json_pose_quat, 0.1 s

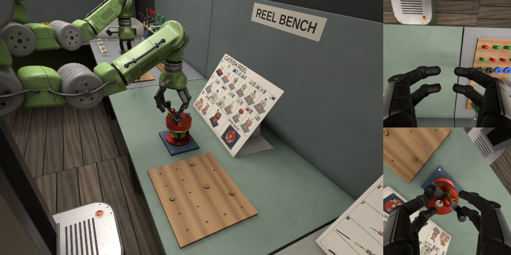R 496 -86 163, 0 0 -100, -72 69 0, 48, tips 17 -34 147, 18 30 146, -18 36 147, -18 -30 146. L 447 399 204, 0 0 -100, 0 100 0, 22, tips 18 19 130, 18 -19 131, -18 -19 131, -18 19 131. Base. Camera 229 -758 588, 38 73 -57, 90 -43 6
{"right": {"position": [0.496, -0.086, 0.163], "rotation": [0.001, 0.394, -0.919, -0.002], "gripper": 0.048, "thumb": [0.017, -0.034, 0.147], "index": [0.018, 0.030, 0.146], "middle": [-0.018, 0.036, 0.147], "ring": [-0.018, -0.030, 0.146]}, "left": {"position": [0.447, 0.399, 0.204], "rotation": [0.002, 0.000, 1.000, 0.000], "gripper": 0.022, "thumb": [0.018, 0.019, 0.130], "index": [0.018, -0.019, 0.131], "middle": [-0.018, -0.019, 0.131], "ring": [-0.018, 0.019, 0.131]}, "base": [0.000, 0.000, 0.000]}

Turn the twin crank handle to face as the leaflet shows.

{"right": {"position": [0.497, -0.085, 0.171], "rotation": [-0.001, 0.454, -0.891, 0.001], "gripper": 0.050, "thumb": [0.018, -0.034, 0.147], "index": [0.018, 0.034, 0.146], "middle": [-0.018, 0.033, 0.147], "ring": [-0.018, -0.033, 0.146]}, "left": {"position": [0.448, 0.399, 0.204], "thumb": [0.018, 0.020, 0.130]}}
